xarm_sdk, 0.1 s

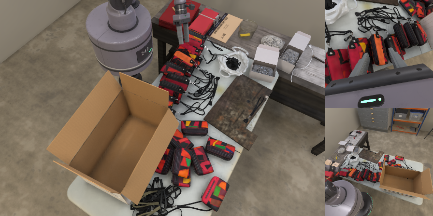R 304 171 160, 43 -43 -80, -8 -89 44, 56. Camera 749 -745 1127, -28 43 -86, 85 53 -1
arm.set_servo_cartesian([303.7, 171.4, 160.2, 151.1, -24.7, 7.7])
arm.set_gripper_position(433)

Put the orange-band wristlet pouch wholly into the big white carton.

arm.set_servo_cartesian([303.7, 171.4, 140.7, 151.2, -24.7, 7.7])
